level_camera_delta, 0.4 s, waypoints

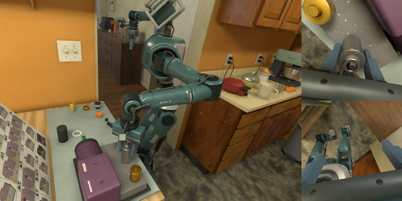R -113 259 1311, 0 100 0, -2 0 100, 110. L -29 485 476, 0 100 -1, -93 0 36, 42. Base. Camera 604, 6 47 88, 99 -13 0

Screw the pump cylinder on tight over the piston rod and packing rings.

R499499499500500500500 L499499499501500499490 B500500500
